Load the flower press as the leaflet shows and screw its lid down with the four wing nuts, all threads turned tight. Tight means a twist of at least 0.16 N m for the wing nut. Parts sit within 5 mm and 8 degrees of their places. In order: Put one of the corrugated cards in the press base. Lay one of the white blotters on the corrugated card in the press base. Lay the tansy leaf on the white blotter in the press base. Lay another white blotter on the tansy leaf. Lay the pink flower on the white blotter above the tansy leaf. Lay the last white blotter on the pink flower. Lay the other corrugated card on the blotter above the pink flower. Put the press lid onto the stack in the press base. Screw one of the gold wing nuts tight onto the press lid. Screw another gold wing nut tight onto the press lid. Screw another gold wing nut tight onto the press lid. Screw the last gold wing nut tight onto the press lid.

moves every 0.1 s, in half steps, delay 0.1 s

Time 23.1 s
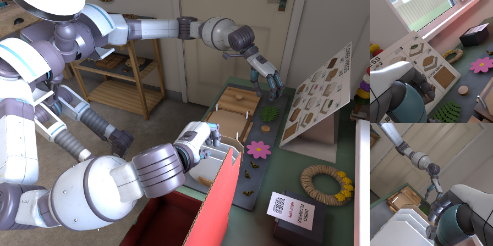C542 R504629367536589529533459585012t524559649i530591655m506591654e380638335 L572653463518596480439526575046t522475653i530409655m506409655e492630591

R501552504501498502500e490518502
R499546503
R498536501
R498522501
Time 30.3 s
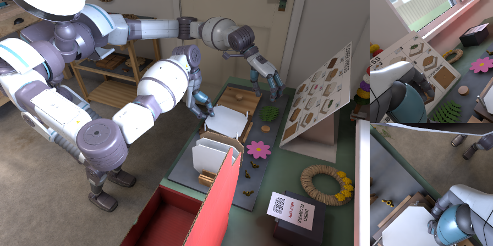C542 R516661447576560477440580511000t526569644i530586656m506584656e433619369 L572653463518596480439526575059t521481654i530403655m506402655e492630591

R502500499503500507500t500499500i500501500m500501500 Lt500512500i500488500m500489500
R502502499508500514500t499493501i500504499m500505499 L500502500t500509500m500491500
R502504499512500521500t497474506i500507499m500508499 Lm500495500
R503504497515500527500t496464508i500508499m500509499
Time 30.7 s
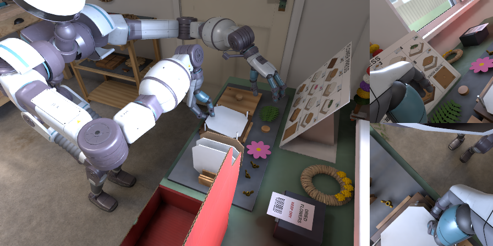C542 R516661447573565478436576513000t526568644i530588656m506586655e434619370 L572653463518596480439526575086t521495654i530389655m506389655e492630591

R501504497513500527500t497466507i500507500m500508500 L500502500
R488502507509500518500t498478504i500505500 L500504500
R472500515504500509500i500505500m500505500
R457480523t499495501i500505500m500502500e496478491 L500502500
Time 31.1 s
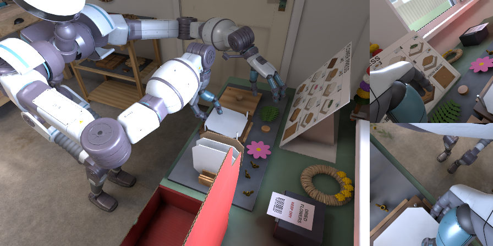C542 R515662447561578485424563519044t522530653i530594655m506595655e435621372 L572654463518596480439526575090t521497654i530387655m506387655e492630591

R448456522503502501500m500499500e495440482 L500502500
R444424500513514501500i500499500m500497500e476442460
R445410468526528505500t500499500i500497500m500497500e457466444 L498502501
R455412438535540508500i500496500m500497500e439492431 L499502498
